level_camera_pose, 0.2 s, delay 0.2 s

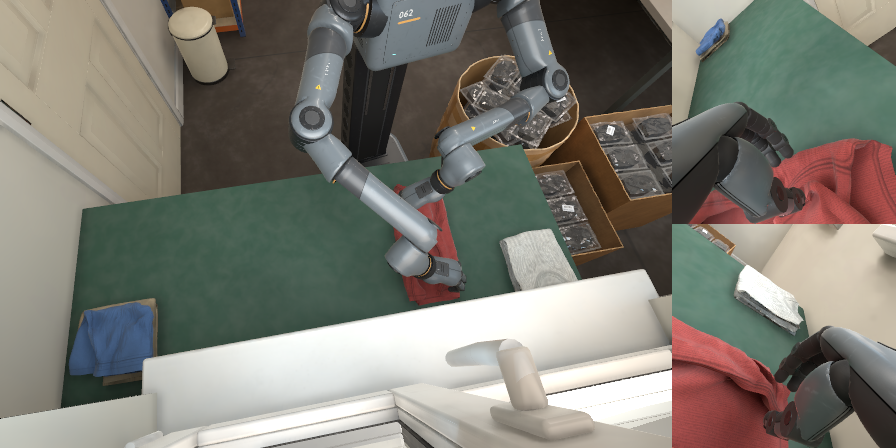R 295 910 217, 15 99 -5, 98 -15 -11, 32, tips 17 22 123, 26 71 124, 6 72 124, -15 72 121. L 226 895 423, 10 99 3, 95 -11 30, 35, tips 17 -21 124, 26 -72 125, 6 -73 125, -15 -72 121. Base. Camera 974, 1 93 38, 100 -1 0
R574727304515599495598485489032t500500500i500500500m500500500r500500500 L557724356510599503595489530035t500500500i500500500m500500500r500500500 B500500500

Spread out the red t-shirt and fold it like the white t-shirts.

R569719308504600495595494468032 L564715360501600500586499552035r500500501
